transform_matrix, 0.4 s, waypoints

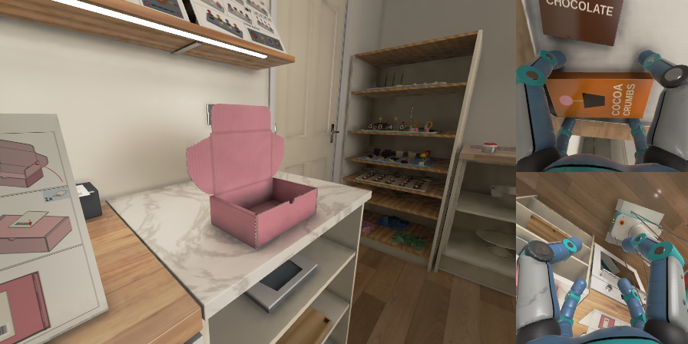R 411 -184 284, -1 0 -100, -88 48 1, 61, tips 0 -38 123, 38 0 123, 0 37 123, -37 0 123. L 70 826 20, -2 3 -100, 52 -86 -4, 104, tips 0 58 123, 57 0 123, 0 -60 122, -58 0 123. Base. Head 24 14. Camera 161 37 259, 89 40 -24, 41 -91 0
right matrix: -0.476 -0.880 -0.008 0.411 -0.880 0.476 0.003 -0.184 0.001 0.009 -1.000 0.284; gripper: 0.061; thumb: 0.000 -0.038 0.123; index: 0.038 0.000 0.123; middle: 0.000 0.037 0.123; ring: -0.037 0.000 0.123
left matrix: 0.856 0.516 -0.019 0.070 0.516 -0.856 0.034 0.826 0.001 -0.039 -0.999 0.020; gripper: 0.104; thumb: 0.000 0.058 0.123; index: 0.057 0.000 0.123; middle: 0.000 -0.060 0.122; ring: -0.058 0.000 0.123
base: 0.000 0.000 0.000
head: 0.420 0.243

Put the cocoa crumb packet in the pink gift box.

right matrix: -0.486 -0.874 -0.010 0.411 -0.874 0.486 -0.003 -0.183 0.007 0.007 -1.000 0.284; gripper: 0.062; thumb: 0.000 -0.037 0.123; ring: -0.038 0.000 0.123
left matrix: 0.855 0.518 -0.006 0.073 0.518 -0.855 0.014 0.825 0.002 -0.015 -1.000 0.021; gripper: 0.080; thumb: 0.000 0.045 0.123; index: 0.041 0.000 0.123; middle: 0.000 -0.049 0.123; ring: -0.042 0.000 0.123
base: 0.000 0.000 0.001
head: 0.418 0.243
